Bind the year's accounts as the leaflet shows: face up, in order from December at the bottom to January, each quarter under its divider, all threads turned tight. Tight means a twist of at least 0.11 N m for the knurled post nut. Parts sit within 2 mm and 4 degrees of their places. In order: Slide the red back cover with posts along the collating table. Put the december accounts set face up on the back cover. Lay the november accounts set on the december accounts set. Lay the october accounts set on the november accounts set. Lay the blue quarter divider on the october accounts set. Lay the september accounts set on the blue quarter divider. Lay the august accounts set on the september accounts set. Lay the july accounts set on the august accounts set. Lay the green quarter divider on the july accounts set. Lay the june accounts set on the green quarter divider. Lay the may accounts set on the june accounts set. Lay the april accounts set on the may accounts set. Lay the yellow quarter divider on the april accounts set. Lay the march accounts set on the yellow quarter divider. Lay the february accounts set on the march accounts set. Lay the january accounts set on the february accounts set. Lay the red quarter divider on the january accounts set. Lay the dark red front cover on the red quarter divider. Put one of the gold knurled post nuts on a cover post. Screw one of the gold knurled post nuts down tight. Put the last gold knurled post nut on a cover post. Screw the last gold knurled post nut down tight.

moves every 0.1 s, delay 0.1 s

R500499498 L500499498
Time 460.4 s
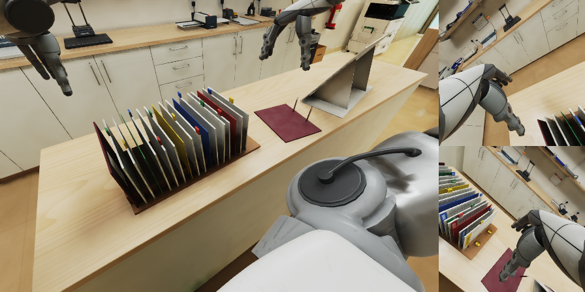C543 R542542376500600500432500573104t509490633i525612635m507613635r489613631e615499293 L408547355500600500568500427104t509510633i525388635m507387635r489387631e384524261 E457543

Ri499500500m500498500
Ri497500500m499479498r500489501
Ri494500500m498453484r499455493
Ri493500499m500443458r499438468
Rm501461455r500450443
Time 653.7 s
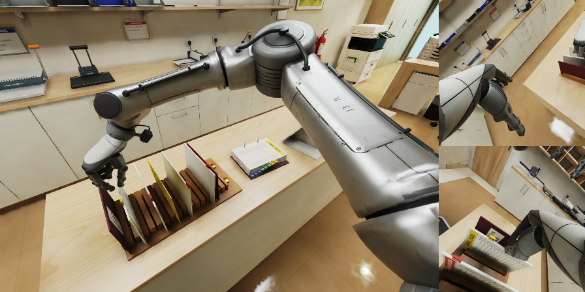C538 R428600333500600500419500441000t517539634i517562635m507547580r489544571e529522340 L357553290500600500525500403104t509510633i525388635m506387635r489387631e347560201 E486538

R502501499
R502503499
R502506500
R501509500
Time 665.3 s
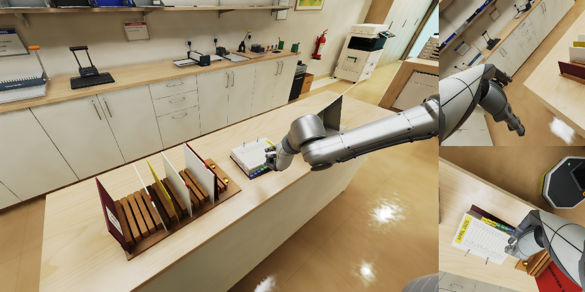C538 R539609385469551580506585448000t517539634i517562636m507547577r489544570e618521317 L356553290500600500525500403104t509510633i525388635m506387635r489387631e347561201 E486538

R446457495478521504500m500500502
R444462491477522505500m500500502
R442467487477522505500m500500502e442473522
R441474484477522505500e443482521
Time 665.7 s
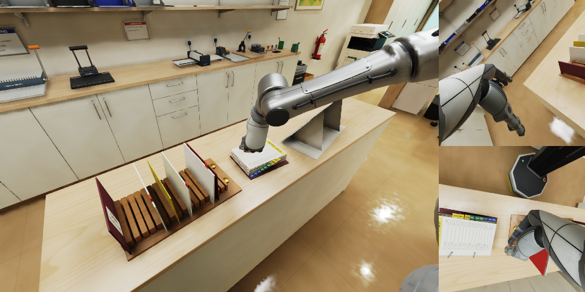C538 R520597381486570570484568428000t517539634i517562636m507547579r489543571e597507326 L356553290500600500525500403104t509510633i525388635m506387635r489387631e347561201 E486538

R439479481477523505500e445490520
R439484479477523505500e449498519
R441488478478522505500e452503517
R442492476478522506500e456507516
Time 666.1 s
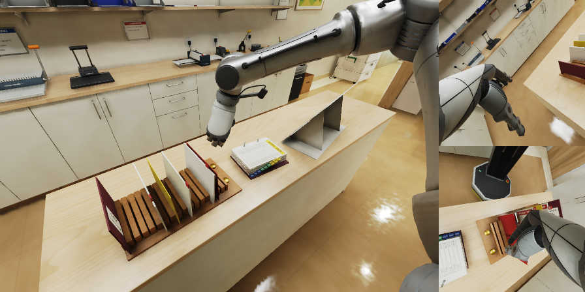C538 R496590372500589546456542421000t517539634i517562636m507547580r489543571e577504333 L356553290500600500525500403104t509510633i525388635m506387635r489387631e347561201 E486538

R443495475478522506500e459511515
R443497474478522506500e461514514
R443500473478521506500e465521514
R441501473481519506500e469528515
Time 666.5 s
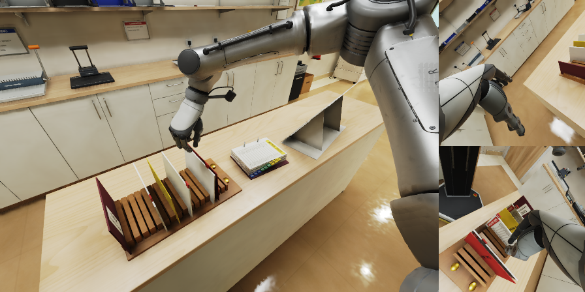C538 R473590360504599517430514430000t517539634i517562636m507547580r489543571e561508338 L357553290500600500525500403104t509510633i525388635m506387635r489387631e347561201 E486538

R444506473484516505500e471533515
R453515476490511504500
R466522482495506503500
R482521489498502502500
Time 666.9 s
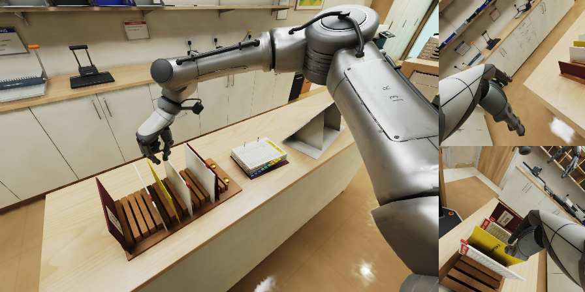C538 R453595350501600500419501441000t517539634i517562636m507547580r489543571e550518342 L357553290500600500525500403104t509510633i525388635m506387635r489387631e347560200 E486538

R494515495
R500507499
R501502499
hold
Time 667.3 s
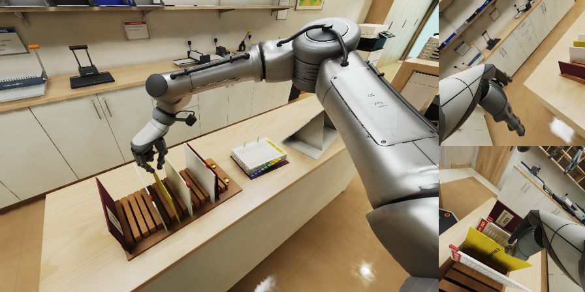C538 R451600349500600500419500441000t517539634i517562636m507547580r489543571e549521343 L357553290500600500525500403104t509510633i525388635m506387635r489387631e347560200 E486538

R500500499
hold
hold
hold
R502499499
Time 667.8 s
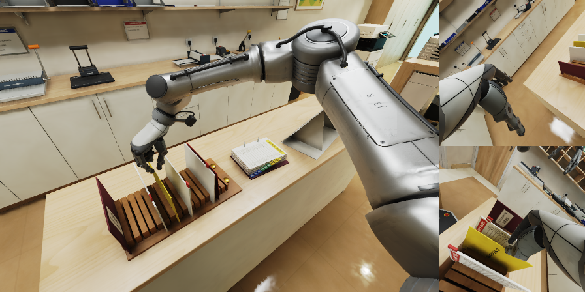C538 R451600350500600500419500441000t517539634i517562636m507547580r489543571e549521343 L357553290500600500525500403104t509510633i525388635m506387635r489387631e347561200 E486538

R503499499
hold
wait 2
R502502499
R502506500
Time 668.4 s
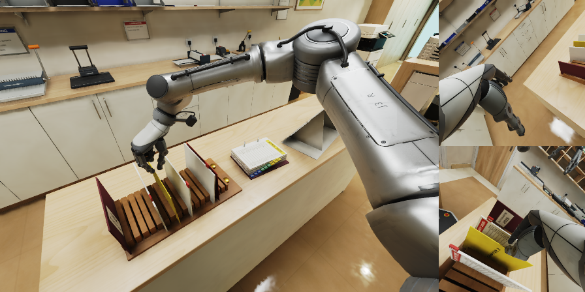C538 R451600350500600500419500441000t517539634i517562636m507547580r489543571e549521343 L357553290500600500525500403104t509510633i525388635m506387635r489387631e347561200 E486538

R502510500
R502512500e496505501
R503513499
R503513499
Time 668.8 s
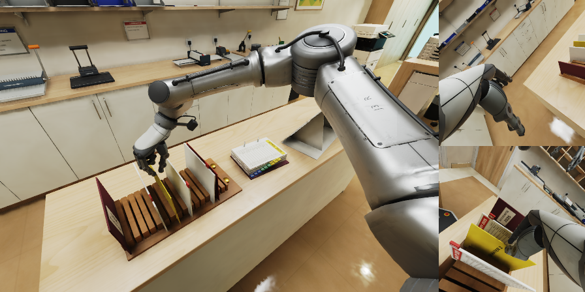C538 R452604350500600500419500441000t517539634i517562636m507547580r489543571e548523344 L357553290500600500525500403104t509510633i525388635m506387635r489387631e347561200 E486538

R503511500
R503508501
hold
hold
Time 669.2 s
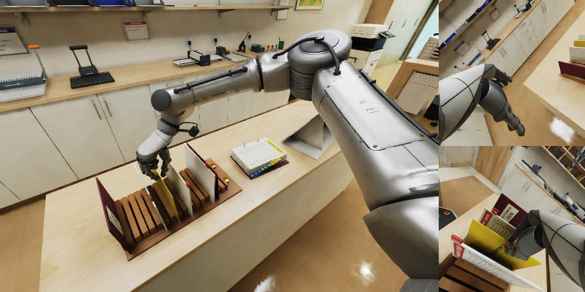C538 R453609350500600500419500441000t517539634i517562636m507547580r489543571e548526344 L357553290500600500525500403104t509510633i525388635m506387635r489387631e347561200 E486538

hold
hold
Rt500501500i500498500
Rt501504500i501495500
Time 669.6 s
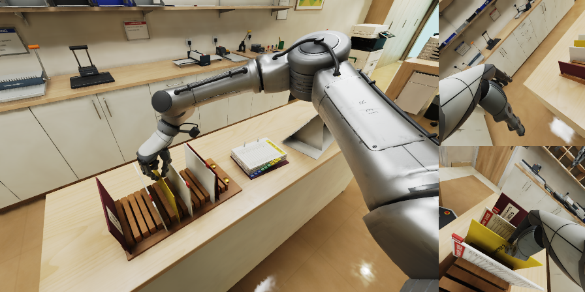C538 R453609350500600500419500441000t517539634i517562636m507547580r489543571e548526344 L357553290500600500525500403104t509510633i525388635m506387635r489387631e347561201 E486538

Ri501495500
Rt501504500i501495500
R502498499t500501500i500498500
R502493499t502516494i503483493m500500499r500500499
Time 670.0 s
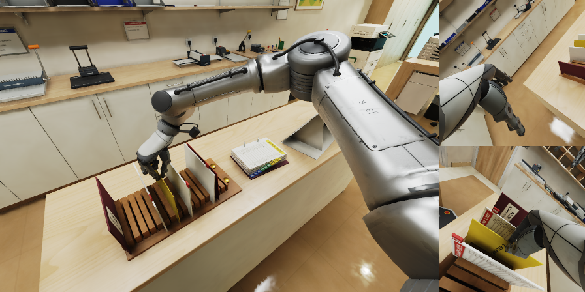C538 R453609350500600500419500441000t517542635i518558636m507547580r489543571e549526344 L357553290500600500525500403104t509510633i525388635m506387635r489387631e347561200 E486538

R501484499t504531484i506468482m500500496r500500497
R501469499t506541475i509460472e501486496
R502455499t506540476i508461473m500500497r500500497e502478493
R501441499t505540477m500500497r500500497e503473491
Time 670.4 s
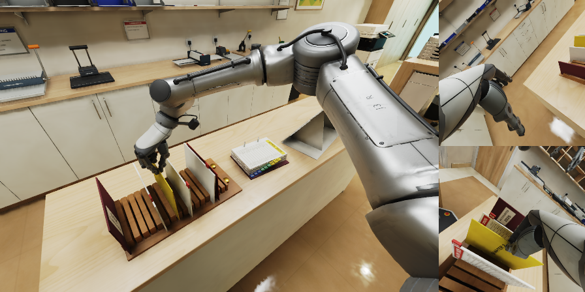C538 R453597350500600500419500441000t518545633i518555635m507547576r489543568e550519342 L357553290500600500525500403104t509510633i525388635m506387635r489387631e347561200 E486538

R501431499t505539477i509461474m500500497r500500497e505478492
R501427499t505539477m500500497r500500497e504481493
R504429501501499499500t505539477m500500497r500501497e501480491
R513433504505496498500t505539477i509460474m500500497r500501497e503475488
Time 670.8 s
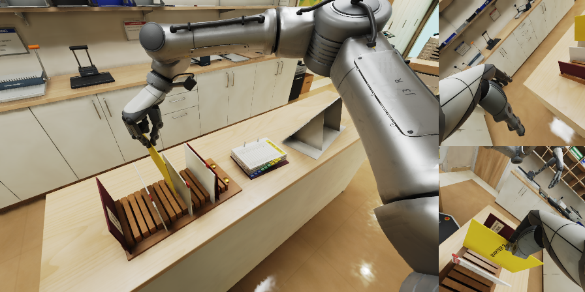C538 R453565351500600502420501440000t518545633i518556635m507547571r489544563e553509339 L357553290500600500525500403104t509510633i525388635m506387635r489387631e347561200 E486538

R526443508509492498500t505539477m500500497e509476488
R542468515514488497500t505539477m500501497r500501498e521484491
R555494520518485495500t505539477i509460473e532493494
R561513523520483494500t505539477m500501499r500502499e538500496
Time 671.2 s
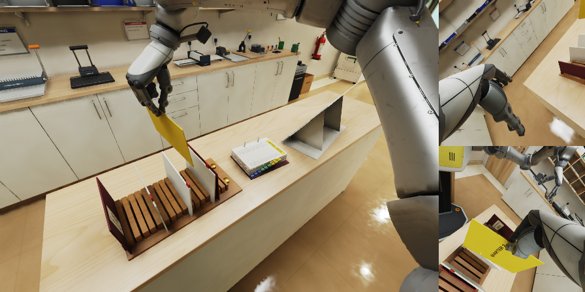C538 R468554357502598520430516431000t518545633i518556635m507548568r489545561e563502335 L357553290500600500525500403104t509510633i525388635m506387635r489387631e348561201 E486538

R560519523521482494500t505539477e540502495
R559522522522482494500t505539477e542504493
R559522521523482494500t505539477e545506490
R560522520523481494500t505539477e547509488
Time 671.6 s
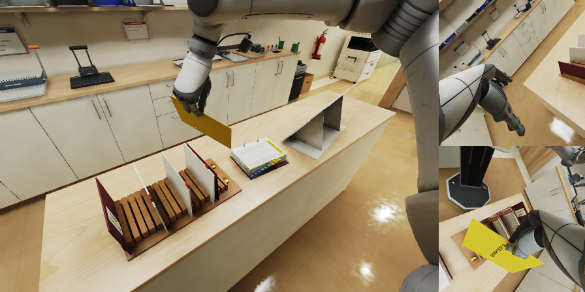C538 R492562368500587550451543425000t518545633i518556635m507549568r489547561e582503331 L356553290500600500525500403104t509510633i525388635m506387635r489387631e347561200 E486538

R560523521522481494500t505539477e548512486
R561524522522482494500t505539477e550516484
R560524522522482495500t505539477e550519481
R560525522523482495500t505539477e551522477
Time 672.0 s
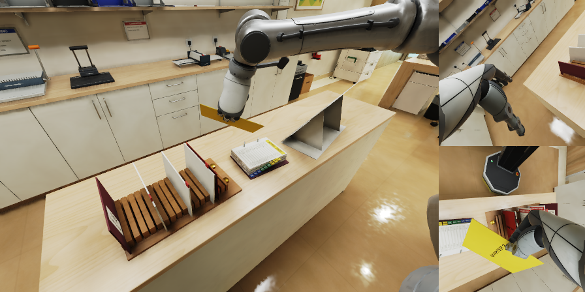C538 R515571378489568573474569432000t518545633i518556635m507549568r489547561e603509324 L356553290500600500525500403104t509510633i525388635m506387635r489387631e347561201 E486538

R559528521523482494500t505538477e549525475
R558533520523482494500t505538477e547529473
R555539518522482495500t505538478e544531471
R551546515522482495500t505538478
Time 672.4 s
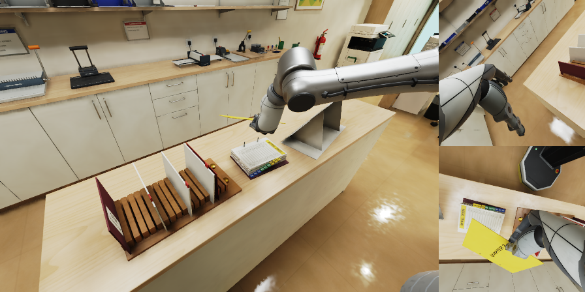C538 R538583388473543586495588454000t518545633i518556635m507549568r489547561e622520312 L356553290500600500525500403104t509510633i525388635m506387635r489387631e347561201 E486538

R547551512522482495500t505538478
R540558507519485496500t505538478
R533563503514488497500t505538478
R523561499509492498500t505538478i509459473
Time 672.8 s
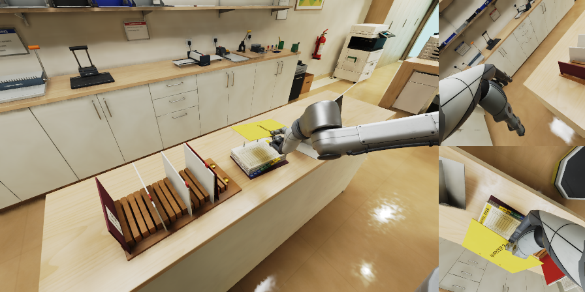C538 R553605393457523587508597478000t518545633i518556635m507549568r489547561e633534305 L356553290500600500525500403104t509510633i525388635m506387635r489387631e346561201 E486538

R515553496505495499500t505538478
R508538495t505538478
R504523496t504538478
R501511497t504538478
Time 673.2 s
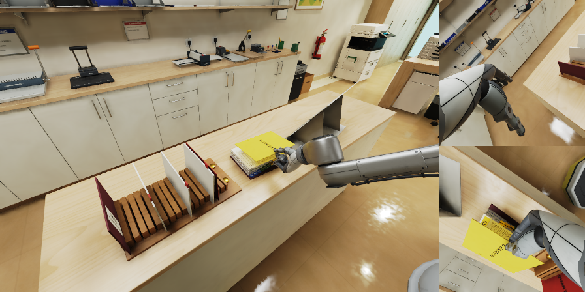C538 R557621392453520586509598483000t518545633i518556635m507549568r489547561e634544305 L356553290500600500525500403104t509510633i525388635m506387635r489387631e346561201 E486538

R501505498t504538478
Rt504538478
Rt504538478
Rt504538478
Rt504538478
Rt504538478
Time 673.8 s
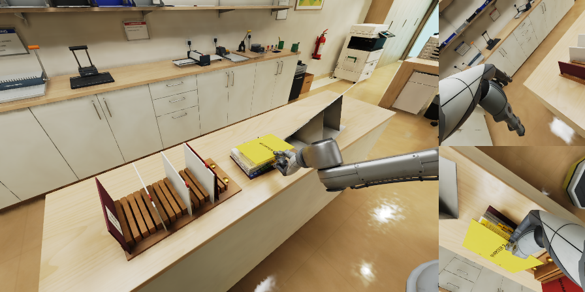C538 R557623392453520586509598483000t518545633i518556635m507549568r489547561e634545305 L356553290500600500525500403104t509510633i525388635m506387635r489387631e347561201 E486538

Rt504538478
R500499499t504538478
R499499499t504538478
Rt504538478i509459472
Rt504538478
Rt504538478
Rt504538478
R499500502t504538478
R495502508501501501500t504538478
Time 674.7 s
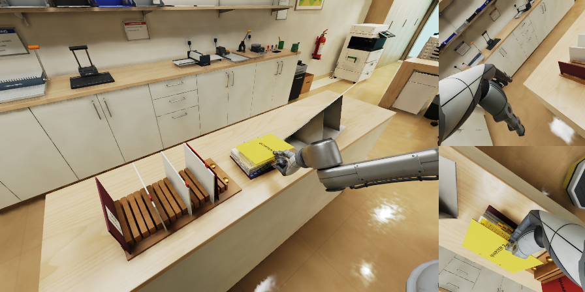C538 R557623392453520586509598482000t518545633i518556635m507549568r489547561e634545306 L356553290500600500525500403104t509510633i525388635m506387635r489387631e347561201 E486538

R492504512502501501500t504538478
R492504513502501501500t504538478
R495503510502501501500t504538478
R497503505t504538478
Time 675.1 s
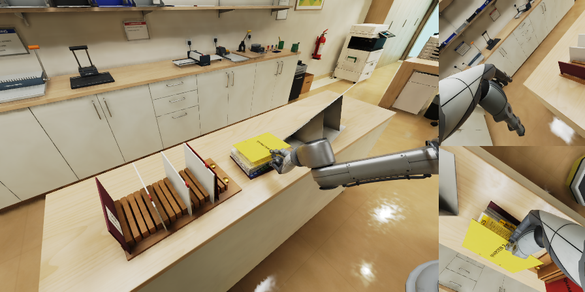C538 R554625397454517587508599485000t518545633i518556635m507549568r489547561e632549309 L356553290500600500525500403104t509510633i525388635m506387635r489387631e347561200 E486538

R499504500t504538478
R500506499500500500500t504538478
R501507499499500500500t504538478
R502506499498500499500t504538478
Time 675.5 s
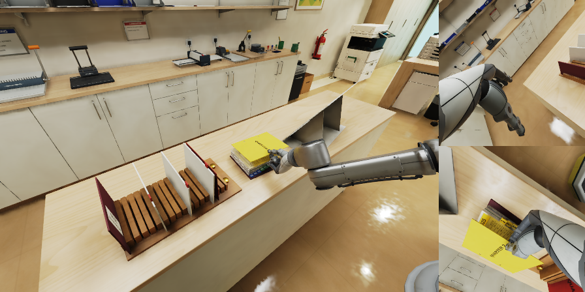C538 R553627398454517587508599485000t518545633i518556635m507549568r489547561e631551311 L356553290500600500525500403104t509510633i525388635m506387635r489387631e347561201 E486538

R501504499t504538478
R499503498t504538478
R499502499t504538478
R500501500t504538478
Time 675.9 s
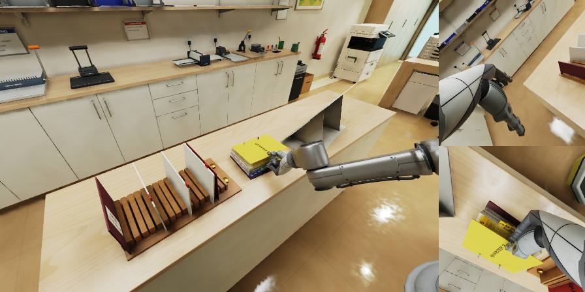C538 R553629398454519587509598483000t518545633i518556635m507549568r489547561e630551311 L356553290500600500525500403104t509510633i525388635m506387635r489387631e347561201 E486538

R501501500t504538478
R501500499499500500500t504538478
Rt504538478
Rt504538478
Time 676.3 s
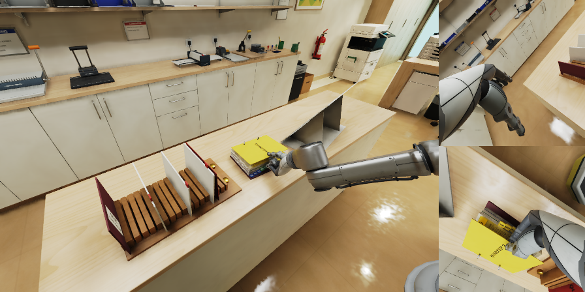C538 R553630398455520587509598482000t518545633i518556635m507549568r489547561e630551312 L356553290500600500525500403104t509510633i525388635m506387635r489387631e347561201 E486538

Rt504538479
Rt504538479
Rt504538479
R500499500499500499500t501520491i504477489
R500498500496499497500t500500499i500499500
R501498499493498496500t500500499i500501500
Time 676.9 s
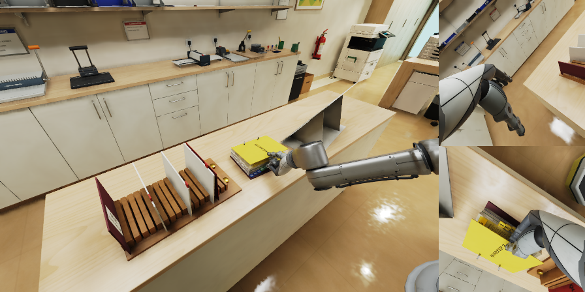C538 R553630398455521587510598481000t518544633i518556635m507549568r489547561e629549313 L356553290500600500525500403104t509510633i525388635m506387635r489387631e347561201 E486538

R502500496492499496500t500500499
R503502494493500496500t500501500i500500499
R505502492493500495500t500499500i500500499
R506501490494500496500t500499500i500502499
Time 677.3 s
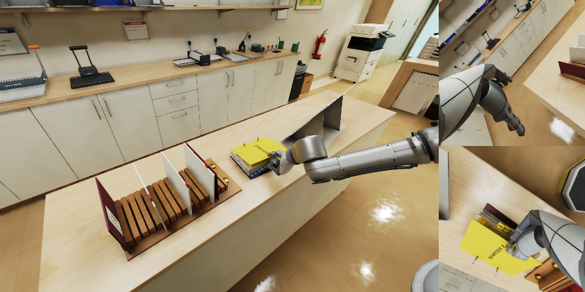C538 R555631396455534583516594470000t517542633i518559635m507549568r489547561e627543314 L356553290500600500525500403104t509510633i525388635m506387635r489387631e347561201 E486538

R506500489
R507496486
R509490481i499501501m500499503r500499503
R501479478498502501500t500499501i499501501m500497505r500499506
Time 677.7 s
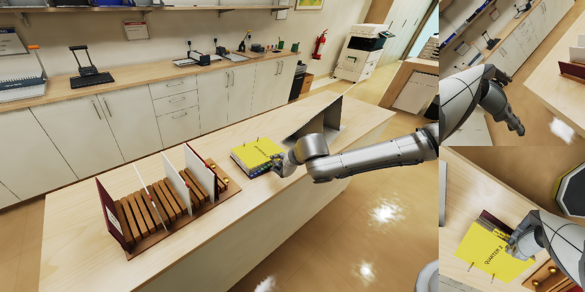C538 R557630391456537582518593467000t517541633i518560635m507549568r489547561e630540311 L356553290500600500525500403104t509510633i525388635m506387635r489387631e347561200 E486538

R486466478496505501500t500498501m500499508r500499506e498477496
R472457483491511502500m500500505r500499505e487472508
R462455490484518503500m500500503r500498504
R458457494479523504500m499500502r500498504
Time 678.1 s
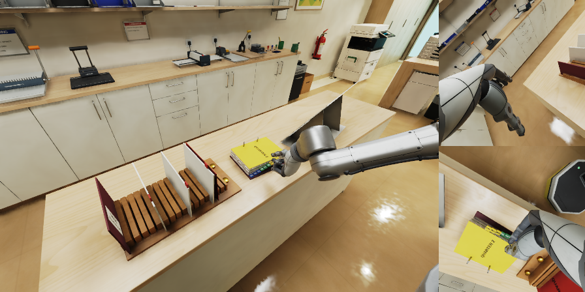C538 R551617384464543582511590458000t517540634i517561636m507547576r489545568e626530312 L356553290500600500525500403104t509510633i525388635m506387635r489387631e346561201 E486538

R458458495477525505500i500501500m499500502
R458460494477526505500m500500502r500500501
R457463494477527505500m500500503
R454467494477527505500
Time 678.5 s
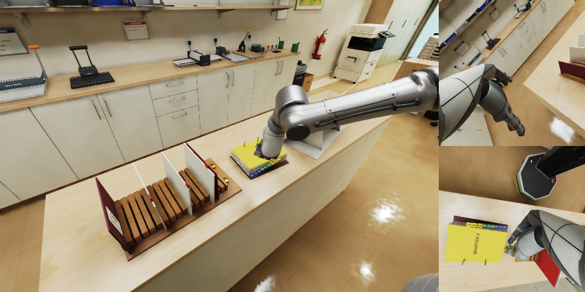C538 R533600381491570571482569430000t517540634i517562636m507546579r489543571e610518323 L356553290500600500525500403104t509510633i525388635m506387635r489387631e347561201 E486538

R452472495477526505500e450484526
R449478495477526505500e449489525
R448483495477527505500e450496524
R447488495477527505500e452503522
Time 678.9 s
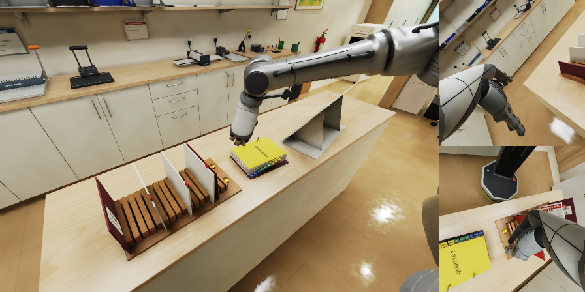C538 R516592378507587549454546424000t517540634i517562636m507547580r489543571e591513333 L356553290500600500525500403104t509510633i525388635m506387635r489387631e347561201 E486538

R448494495478526506500e454507520
R448501494480524506500
R447508494483520505500
R456518494488514503500e464520515
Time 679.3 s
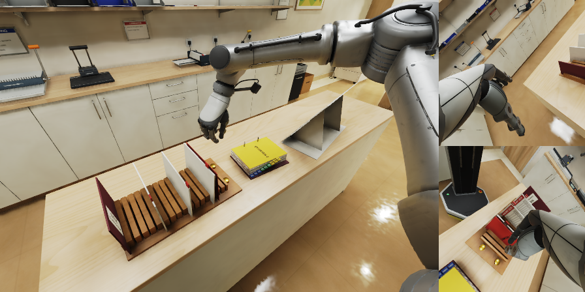C538 R494591375512598517426521436000t517540634i517562636m507547580r489543571e573517340 L356553290500600500525500403104t509510633i525388635m506387635r489387631e347561200 E486538

R472526496e475517510
R487528497499502502500e486515507
R497525498
R500518498
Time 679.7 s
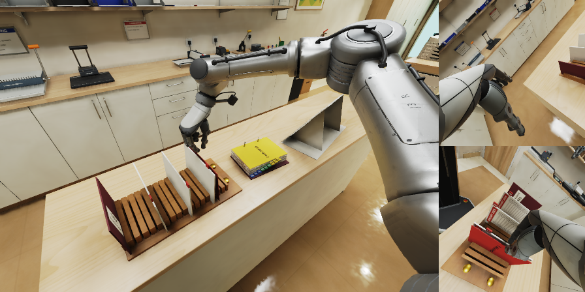C538 R483602373512599508420514442000t517540634i517562636m507547580r489543571e567523343 L357553290500600500525500403104t509510633i525388635m506387635r489387631e347561200 E486538

R501511498
R499506498
R499505498
R498505497
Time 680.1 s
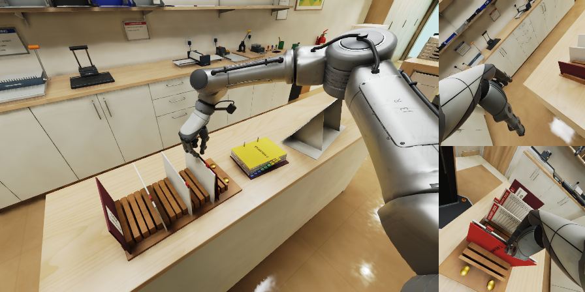C538 R482604373511599508420514442000t517540634i518557634m507547580r489543571e566525344 L356553290500600500525500403104t509510633i525388635m506387635r489387631e347561201 E486538

R497504496i499507502
R496503495i498509503
R496503495i498511503
R497502496i498511503
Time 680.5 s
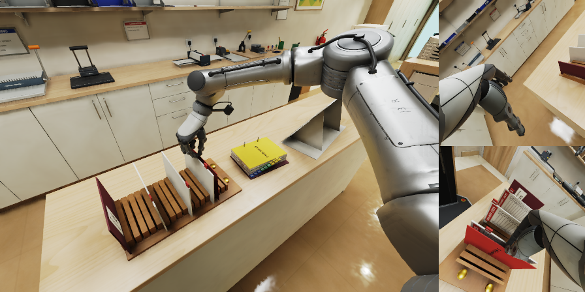C538 R479604371511599508420514442000t517540634i518556634m507547580r489543571e564524344 L356553290500600500525500403104t509510633i525388635m506387635r489387631e347561201 E486538

R499501497i498512503
R500497498i498512503
R501492499i498512503
R501487499498500503500i500498500e502497499
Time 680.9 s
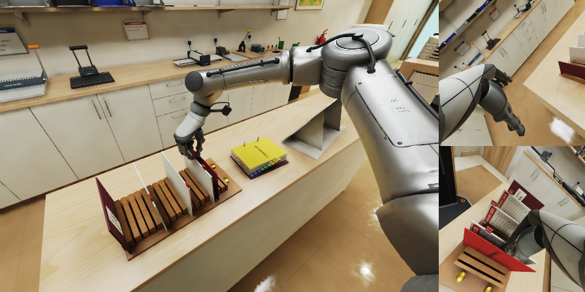C538 R479604370511599508420514442001t517540634i516568637m507547580r489543571e564524343 L356553290500600500525500403104t509510633i525388635m506387635r489387631e347561200 E486538

R501488497494500508500i501494499
R501492497493500510500i501494499
R502497498495500507500
hold
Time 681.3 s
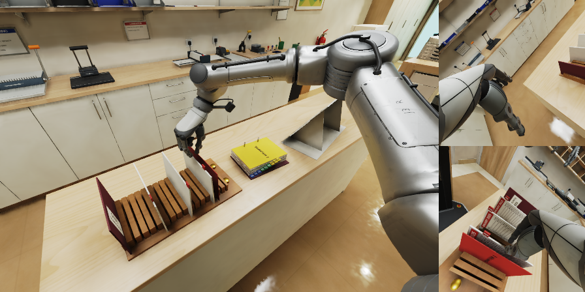C538 R478600369501600501419502441000t517539634i517563636m507547580r489543571e568527344 L357553290500600500525500403104t509510633i525388635m506387635r489387631e347561201 E486538

hold
hold
hold
hold
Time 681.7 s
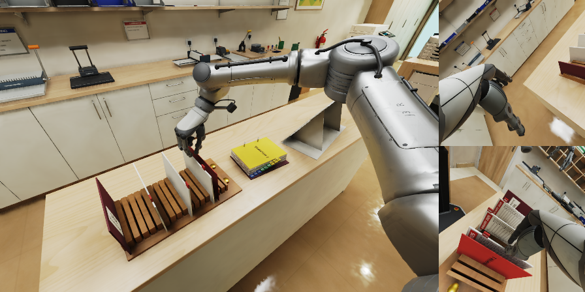C538 R478600369500600500419500441000t517539634i517562636m507547580r489543571e569527344 L356554290500600500525500403104t509510633i525388635m506387635r489387631e347561200 E486538

R502499500
hold
R501501499
R501504499
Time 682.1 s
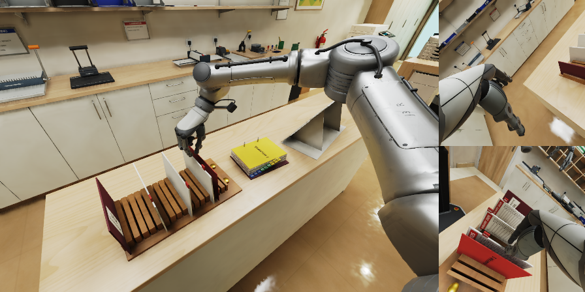C538 R478600369500600500419500441000t517539634i517562636m507547580r489543571e568527344 L356553290500600500525500403104t509510633i525388635m506387635r489387631e347561200 E486538

R502507499
R502510499
R502511499
R502511499
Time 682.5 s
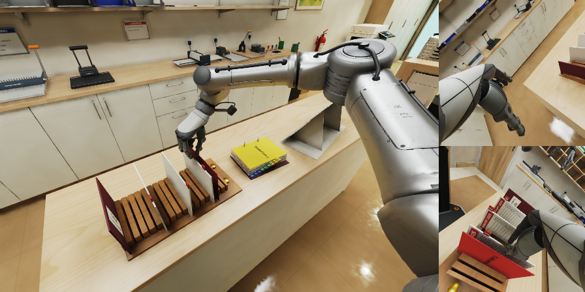C538 R478604369500600500419500441000t517539634i517562636m507547580r489543571e568530344 L356553290500600500525500403104t509510633i525388635m506387635r489387631e347561200 E486538

R503511500
R504510501e497507502
R504507502e497504501
R504504501
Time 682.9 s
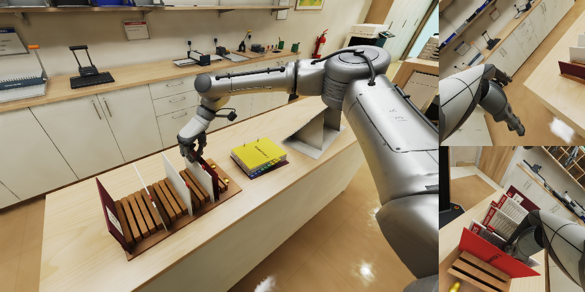C538 R479608370500600500419500441000t517539634i517562636m507547580r489543571e568531345 L356553290500600500525500403104t509510633i525388635m506387635r489387631e347561200 E486538

R503502500
hold
hold
hold
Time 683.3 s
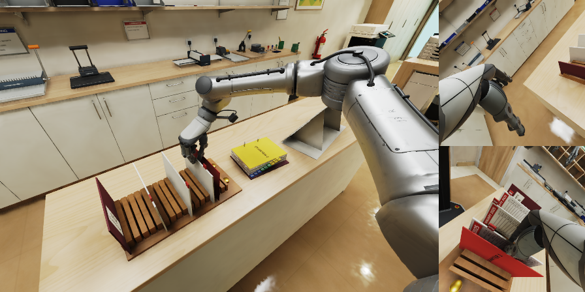C538 R479609370500600500419500441000t517539634i517562636m507547580r489543571e569532345 L356553290500600500525500403104t509510633i525388635m506387635r489387631e347561200 E486538

hold
hold
Rt500502500i500496500
Rt501504500i501494500
